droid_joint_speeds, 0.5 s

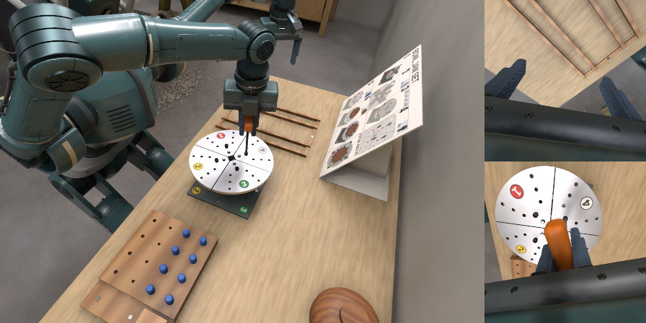R joints 141 1 -124 81 -33 77 125, 427 28 189, 1 1 -100, 93 38 1, 17. L joints 149 65 -125 105 -63 104 158, 381 349 203, 0 1 -100, -84 -54 -1, 106. Torso joints 256. Base. Camera 592 -429 617, -24 62 -75, 91 41 5

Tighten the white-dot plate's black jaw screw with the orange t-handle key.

[-0.18, 0.12, 0.29, -0.02, -0.29, 0.17, -1.11, 1.00, 0.00, 0.00, 0.00, 0.00, 0.00, 0.00, 0.00, 0.03, 0.000, 0.000, 0.000, 0.000]
